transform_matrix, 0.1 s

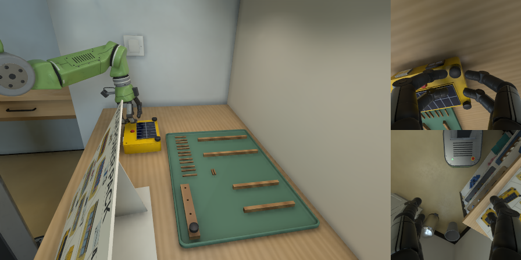R 377 -91 1058, 0 0 -100, 0 100 0, 126, tips 18 -74 147, 18 74 147, -18 74 147, -18 -74 147. L 65 567 848, 12 10 -99, -63 78 0, 28, tips 18 22 131, 18 -22 131, -18 -21 130, -18 21 131. Base. Camera 743 175 1237, -58 65 -49, 73 68 5
right matrix: -1.000 0.000 -0.001 0.377 0.000 1.000 -0.001 -0.091 0.001 -0.001 -1.000 1.058; gripper: 0.126; thumb: 0.018 -0.074 0.147; index: 0.018 0.074 0.147; middle: -0.018 0.074 0.147; ring: -0.018 -0.074 0.147
left matrix: -0.770 -0.627 0.122 0.065 -0.619 0.779 0.096 0.567 -0.155 -0.002 -0.988 0.848; gripper: 0.028; thumb: 0.018 0.022 0.131; index: 0.018 -0.022 0.131; middle: -0.018 -0.021 0.130; ring: -0.018 0.021 0.131
base: 0.000 0.000 0.000

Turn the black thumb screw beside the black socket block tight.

right matrix: -1.000 0.000 -0.002 0.377 0.000 1.000 -0.002 -0.091 0.002 -0.002 -1.000 1.058
left matrix: -0.381 -0.923 0.061 0.057 -0.912 0.386 0.142 0.572 -0.154 -0.002 -0.988 0.847
